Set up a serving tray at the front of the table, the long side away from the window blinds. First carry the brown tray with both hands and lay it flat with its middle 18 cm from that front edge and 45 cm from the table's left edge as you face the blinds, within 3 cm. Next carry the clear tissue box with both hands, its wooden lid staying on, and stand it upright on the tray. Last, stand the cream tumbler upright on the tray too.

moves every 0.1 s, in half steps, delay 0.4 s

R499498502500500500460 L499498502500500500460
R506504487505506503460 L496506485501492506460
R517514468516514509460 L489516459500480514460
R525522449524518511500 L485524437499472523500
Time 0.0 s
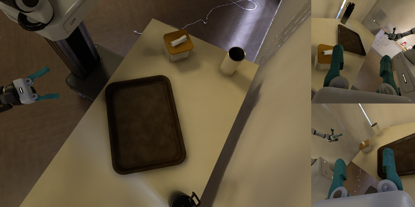C570 R420647321591507540536534413072e369577343 L519647441481507402409463515072e483579484

R528526444525522513460 L484526431500468524460
R530526443527524514469 L486528432502468526500
R527524446527524514500 L486528435502468526500
R527524446527522514500 L488530433501468527500
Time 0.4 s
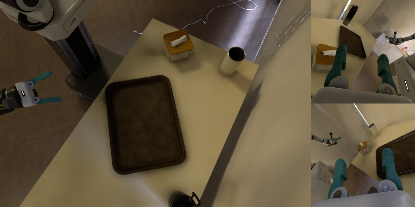C570 R423649316593508535528543414051e370579341 L517649435491505401411455506035e483578483

R527524446526522515500 L486530432501466527500
R530524445524524514500 L486532432502468526500
R528526444524524514500 L485532434500468524500
R527526446527524514500 L486530435500468524500
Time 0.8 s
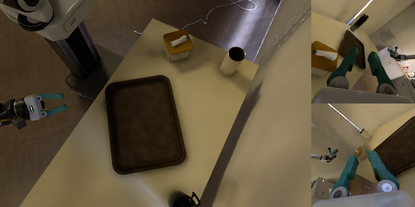C570 R429655304597511522511560421020e372583336 L515655421511506401421440488020e483578479

R526524448527522514500 L485530437502468526500
R527524446527524514500 L484530435502468526500
R527524446526524515500 L482530434502466526500
R527524446524524514500 L484528435502466526500e521530459
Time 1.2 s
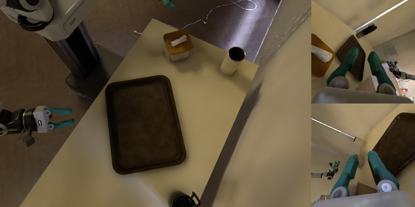C570 R435660293598518511494574433020e376587333 L513662407531509405437427472020e487581475

R527524446524524514500 L482526437501466527500
R527526446527524514500e519520486 L482524437501468527500
R526526448527522514500 L480520438500468524500
R526524448526522515500 L480518438500468524500
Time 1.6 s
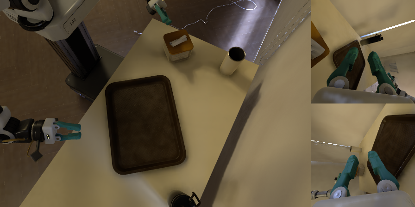C570 R440665282597526500478583449020e380590330 L510668393548517414458418460020e491586467

R528524449524522514500 L479516439502466526500
R529524447524524514500 L479514439501468527500e501530445
R528524449527524514500 L476512440501468527500e500532447
R520516460519518511500 L480508455501476520500
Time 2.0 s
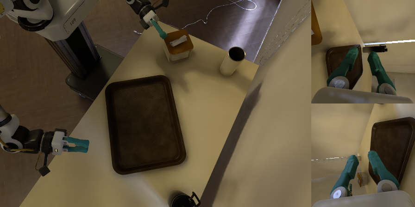C570 R446671271593535492464588469020e385594327 L507673381562527426482413454020e493592456

R510508482510510507500 L488502479
L496498499501496503500
hold
hold
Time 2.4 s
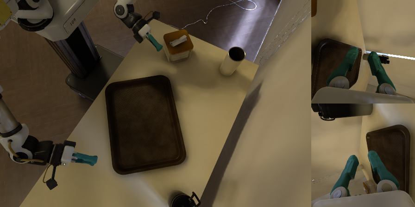C570 R451676261588545486453588490020e392599325 L503676369570538440507412452020e493598446

hold
R500498500
R499496502
R498496503
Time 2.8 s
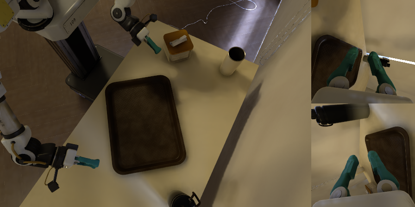C570 R452676261587546485452587492020e392599325 L502676368571540442509413452020e493598445

hold
hold
hold
R499502504e498506499 L501502503e500506500
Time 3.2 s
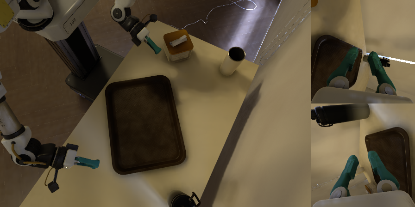C570 R452676261587546485452587492020e392598325 L502676368571540442509413452020e493598445

R499512504e498518499 L499512504e500516500
R499528504e500532500 L498528503e500532500
R499542502e501546498 L499542502e499544497
R499554502e502556497 L499554502e502554494
R499550502e501552498 L501552503e501552496
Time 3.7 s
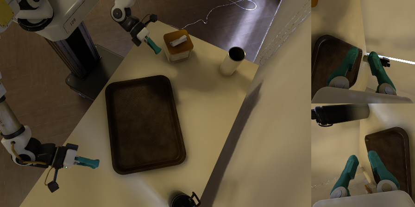C570 R451677261587547485452587492020e392600325 L502677368571539442509413452020e493599445

R501546503e501550498 L501548503e501550498
R501540503e500546500 L501542503e500546500
R501540503e500546500 L498542503e500544500
R499540502e500546500 L498542503e498546499
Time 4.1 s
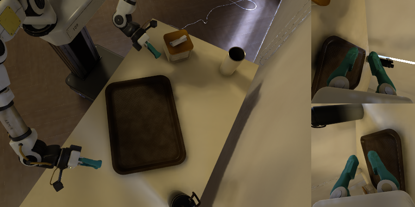C570 R451688261587546485452587492020e392609324 L502687368571540442509413452020e493608445

R499540502e502546501 L499542502e500546500
R499544502e503548499 L501544503e500548500
R501542503e501546498 L501544503e500546500
R499536504e500542500 L501536503e499540502
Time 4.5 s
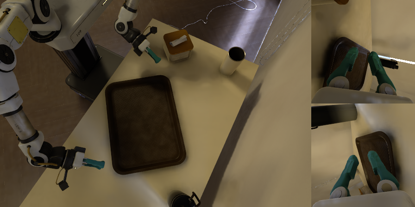C570 R452696261587547485452587492020e392618325 L502696368571539441509413452020e493617445

R498520503e499528504 L499522502e498528503
hold
hold
hold
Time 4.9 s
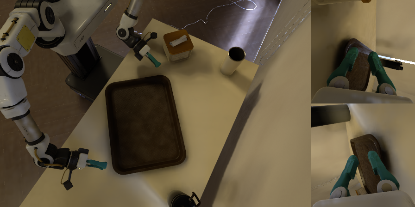C570 R452704261587546485452587492020e392625324 L502704368571540442509413452020e493624445

hold
hold
R503520502 L499520502
R507542505 L500542500
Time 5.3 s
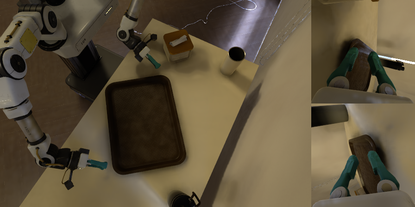C570 R451706261587546485452587492020e392628325 L502705368571539442509413452020e493628446

R511550505 L502552494
R514540505 L502540489
R520524506 L502526482
R524512507 L503512478e500524486
R526502508 L503504475
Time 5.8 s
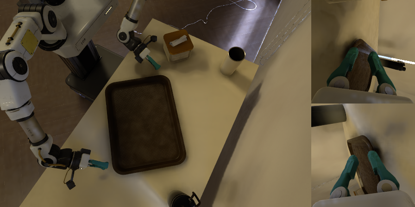C570 R452710261587546485452587492020e393632324 L502709368571539442509413452020e494631444

R524500507 L503500478
R520500506 L501500484
R514500505 L502498489e490494483
L501498496e492494487
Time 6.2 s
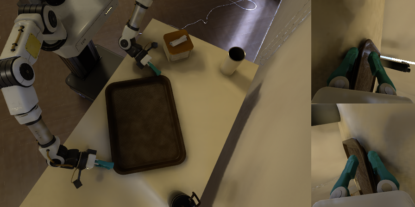C570 R457716262587546485452587492019e395636323 L503716364571539442509413452020e494637439

hold
hold
R501498503498500499481 L499498502498500499480
hold
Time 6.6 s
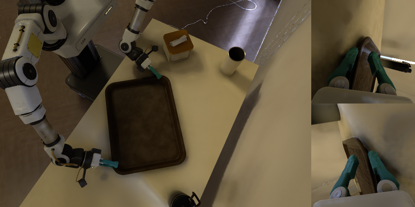C570 R460716262587547485452587491019e396637323 L504716361571539442509413452020e493637437

hold
hold
hold
R501496503
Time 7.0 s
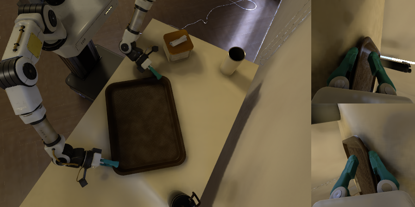C570 R460716263587546485452587491019e396636323 L504716360571539441509412453020e493637437

R501494503 L499496502
R501484503 L499486502
R499472504 L499474502
R499458504 L498460503
R501448503 L499450502e487450508
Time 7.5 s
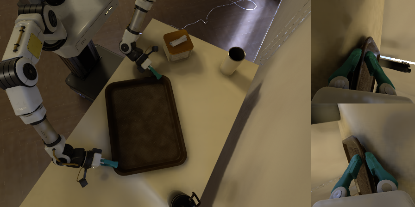C570 R460717262587546485452587491005e396637323 L504716360571539441509412453005e493637437

R501448503 L499450502e481444504
R499458502 L499458502e480454501
R499474502 L499474502
hold
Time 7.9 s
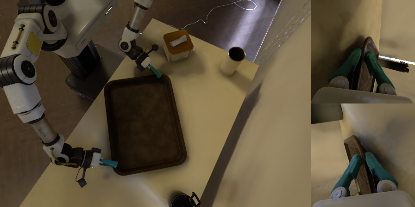C570 R460711263587546485452587491005e396631324 L504711360571539442509412453005e491631438

hold
hold
hold
hold
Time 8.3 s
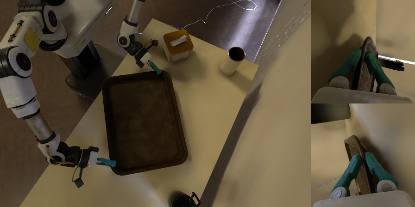C570 R460705262587546485452587491005e396628326 L504704360571539441509412453005e489625439

R499494502 L499498502503502499500
R499492504
hold
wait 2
R489498534501502498500 L494498530501502498500
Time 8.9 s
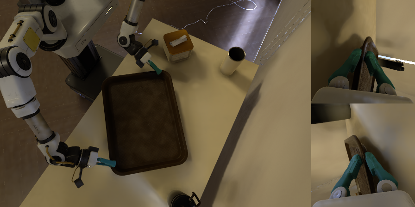C570 R460704262587546485452587491005e396627326 L504704360571539441509413452005e489625439

R479498566501504498500 L492498558501504498500
R473498586501506498500e464452521 L490498575501506498500
R473498586501504498500 L490500575501506498500
R473504581501504498500 L490506571501504498500e510492538
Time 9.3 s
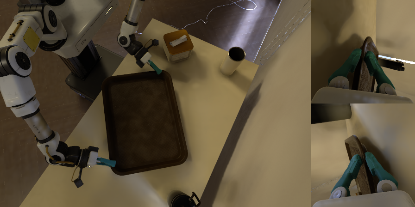C570 R460705264587546485452587491005e395626326 L504704362571539441509413452005e489624439

R476510578 L491512566501504498500
R481518562503502499500 L494520554
R487526540501502498500 L495528535500502500500
R494534520503500492500 L499536516494500498500
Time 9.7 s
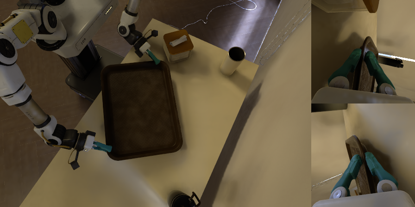C570 R455705278587546481452587493005e390618330 L502704374568539438507412452005e490620445

R495536507503500485500 L498538506487500498500
R496532502504500481500 L498534506482500498500
R496526502502502479500 L497526508479500498500
R496512502500502486500 L498514506
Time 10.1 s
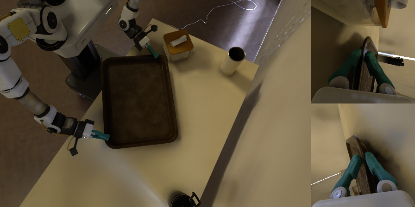C570 R451710288587545480453588494005e386618330 L501710383567538436505412453005e493624450

hold
R497496501501500498500
hold
hold
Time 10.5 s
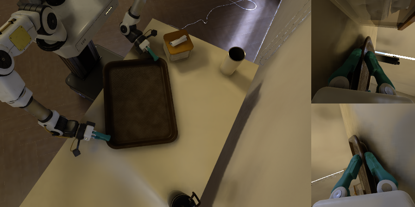C570 R451716289592534481464593495005e384627326 L500716384568530432504407463006e496634448

hold
R497498501500500500514 L499498504497498501514
hold
hold
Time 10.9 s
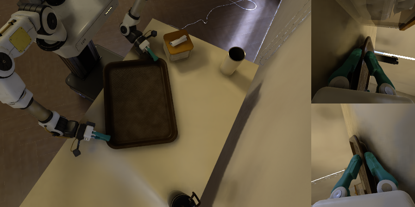C570 R451716289592534481465593496005e384627326 L500716384568530432504407463006e496634448

L502496504
hold
hold
R493498503 L500500507
R481498499 L498500521
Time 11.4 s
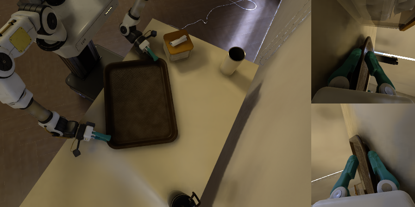C570 R451716288592534481465593495020e384627326 L500716384568529433504407464019e496634448

R470498499 L497498532e505498518
R461496497 L495498540e506498523
R462490498 L495492540
R468480497 L496480534
